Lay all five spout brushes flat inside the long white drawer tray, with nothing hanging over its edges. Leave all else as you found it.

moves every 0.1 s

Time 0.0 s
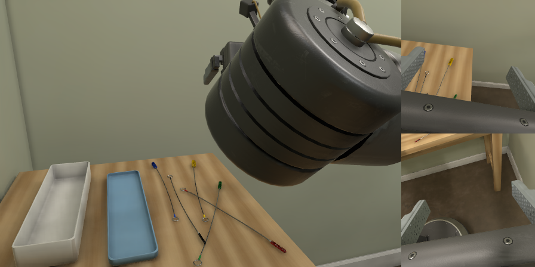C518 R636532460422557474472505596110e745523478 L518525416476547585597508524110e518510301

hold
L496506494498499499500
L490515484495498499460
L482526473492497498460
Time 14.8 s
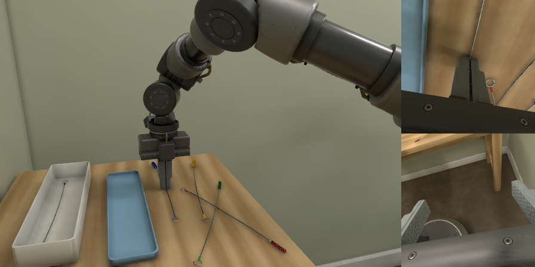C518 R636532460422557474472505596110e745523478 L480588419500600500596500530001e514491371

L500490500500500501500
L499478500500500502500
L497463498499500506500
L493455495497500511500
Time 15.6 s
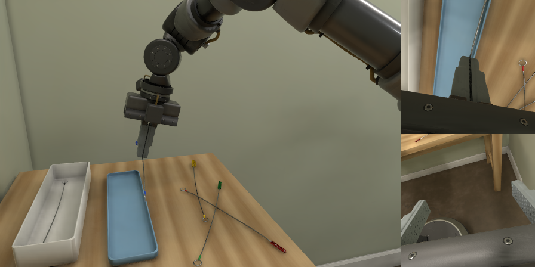C518 R636532460422557474472505596110e745523478 L465565410473596493592528527001e522477369

L446491469494501518500
L446495469495501518500
L447499470495501518500
L449502471496501517500
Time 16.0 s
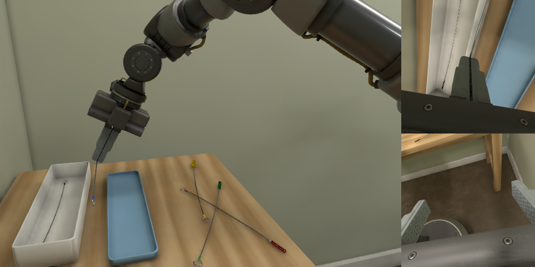C518 R636532460422557474472505596110e745523478 L445563398452586487583550523001e520478367

L455503474496501514500
L463503478498501509500e489515493
L471502483499500505500
L478501487
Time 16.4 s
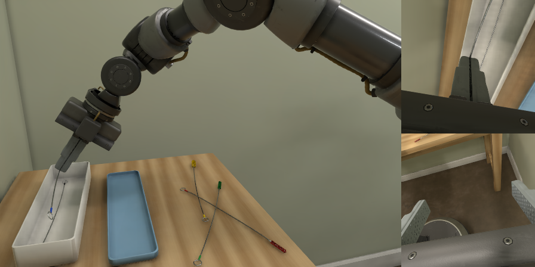C518 R636532460422557474472505596110e745523478 L432564390443581485578559521001e517484365

L487500493
L495500497500500501500
hold
hold
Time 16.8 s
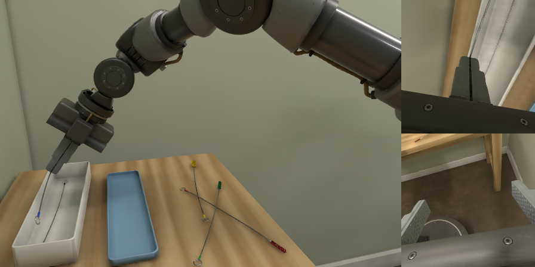C518 R636532461422557474472505596110e745523478 L429564389442580484577560521001e516485365

hold
hold
hold
L501512501500500499500
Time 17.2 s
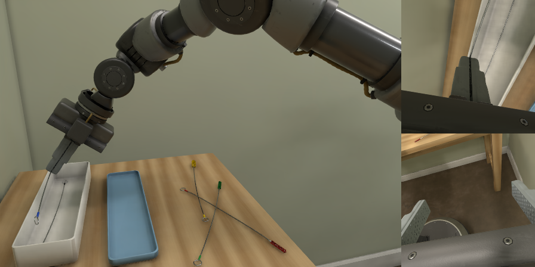C518 R636532460422557474472505596110e745523478 L429564389442580484577560521001e516485364

L501525501500500498500
L500535500500500498500
L499536500501500498500
L500533500
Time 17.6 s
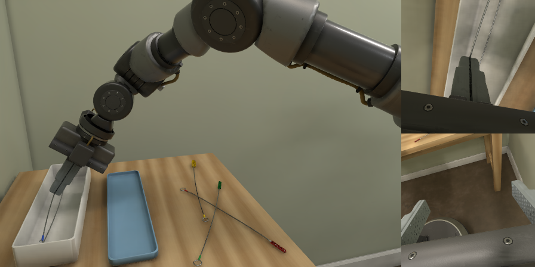C518 R636532461422557474472505596110e745523478 L429575389444581485578558521001e513491366

L501526500
L501519500
L501513500500501500508
L500507500
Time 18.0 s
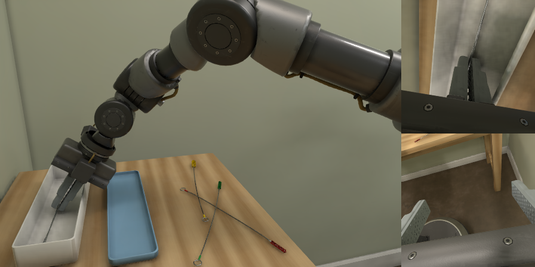C518 R636532461422557474472505596110e745523478 L429584389444582485579558521007e511496366

hold
hold
hold
hold
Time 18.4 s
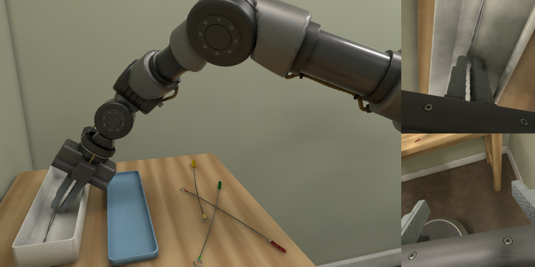C518 R636532460422557474472505596110e745523478 L429585389444582485579558521007e511496367

hold
hold
hold
L505486501
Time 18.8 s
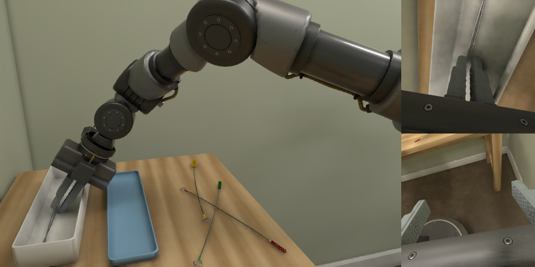C518 R636532460422557474472505596110e745523478 L429584389444582485579558521007e511496366

L510470502
L518455502502501498500
L526452500504503497500
L537459495508508494500
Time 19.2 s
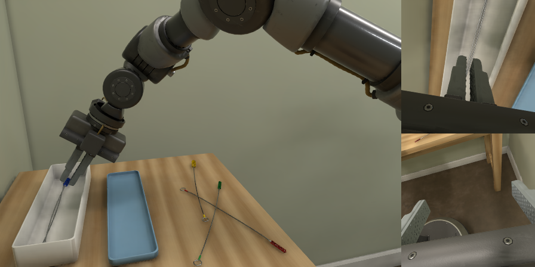C518 R636532461422557474472505596110e745523478 L437568390446583490581555521007e515485360

L547472490510511492507
L554485486512513490500
L556493485513514490500
L557500485513514489500
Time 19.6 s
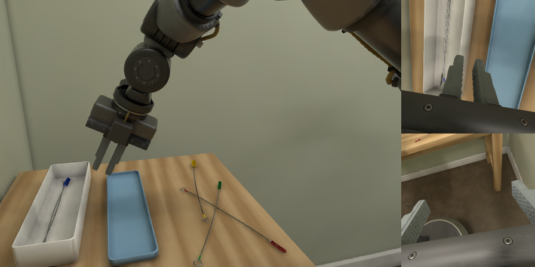C518 R636532460422557474471505596110e745523478 L457562384456589513589543514014e521476333

L558504485513514489500
L557507485513513489500
L557509485513514489500
L557511485513514489500
